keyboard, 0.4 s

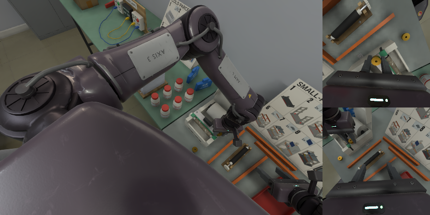R 402 594 59, 2 76 65, 100 1 -3, 61. L 277 678 235, 0 100 0, -100 0 7, 27. Base. Camera 768, 0 87 49, 100 0 0

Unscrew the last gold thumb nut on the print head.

L> q49 x27
